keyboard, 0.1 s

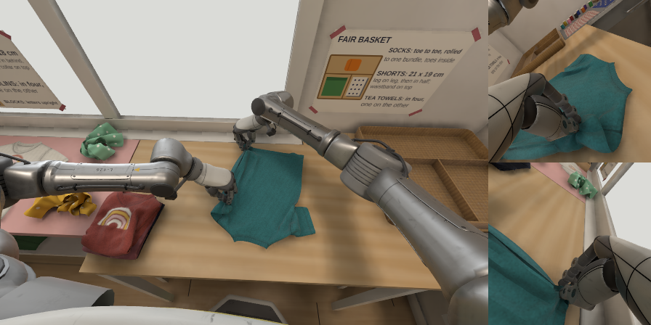R 2 625 573, 1 100 -1, -97 1 24, 0, tips 17 42 134, 25 55 136, 6 54 137, -11 51 131. L -58 605 330, 11 99 1, -99 11 -2, 0, tips 18 -48 134, 26 -59 137, 6 -54 137, -11 -52 131. Base. Head 9 52. Camera 1495, 0 79 62, 100 0 0

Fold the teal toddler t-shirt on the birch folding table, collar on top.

R> d1 r3 l1 L> d4 r5 q1 l1
